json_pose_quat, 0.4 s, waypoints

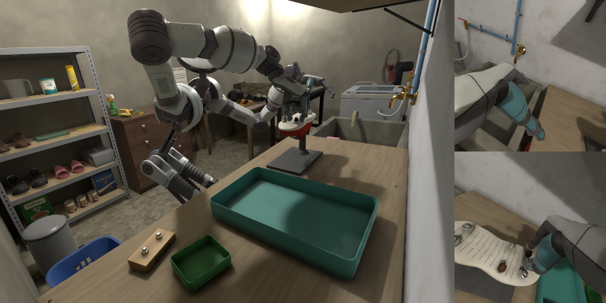R 661 -296 225, 1 0 -100, 88 -47 1, 15, tips 21 33 153, 23 82 155, 8 54 93. L 797 209 221, 19 -71 -68, -97 -23 -3, 119, tips 21 13 152, 30 -130 154, 6 -130 154. Camera 648 -1241 467, -27 89 -37, 96 25 -8
{"right": {"position": [0.661, -0.296, 0.225], "rotation": [0.003, 0.857, 0.516, 0.004], "gripper": 0.015, "thumb": [0.021, 0.033, 0.153], "index": [0.023, 0.082, 0.155], "middle": [0.008, 0.054, 0.093]}, "left": {"position": [0.797, 0.209, 0.221], "rotation": [0.236, 0.716, -0.572, 0.323], "gripper": 0.119, "thumb": [0.021, 0.013, 0.152], "index": [0.030, -0.130, 0.154], "middle": [0.006, -0.130, 0.154]}}

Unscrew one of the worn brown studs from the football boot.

{"right": {"position": [0.660, -0.296, 0.218], "rotation": [0.003, 0.857, 0.516, 0.005], "index": [0.022, 0.083, 0.155], "middle": [0.009, 0.054, 0.093]}, "left": {"position": [0.796, 0.209, 0.222]}}
